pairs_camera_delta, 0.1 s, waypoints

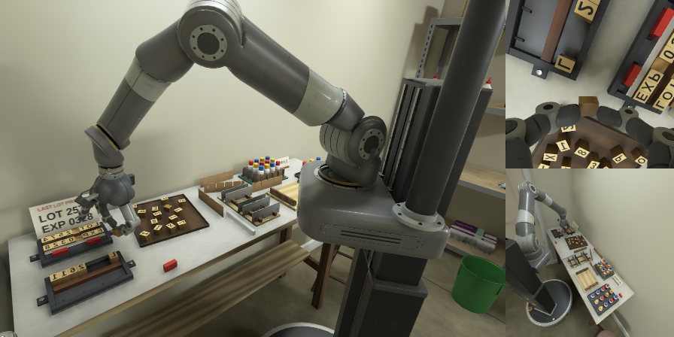R -392 173 805, -12 90 42, -87 -30 39, 18, tips 0 -23 158, 30 116 163, 0 18 160, -30 117 163. Base. Camera 571, 6 -92 -39

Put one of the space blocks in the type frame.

position x=-26 y=+44 z=-70 rotation rx=-1.3 ry=+16.1 rz=+6.4 grip=-3 thumb thumb_x=+0 thumb_y=+1 thumb_z=+0 index index_x=+0 index_y=+0 index_z=+0 middle middle_x=+0 middle_y=-1 middle_z=+0 ring ring_x=+0 ring_y=+0 ring_z=+0 | base forward=+0 left=+0 turn_left=+0.0
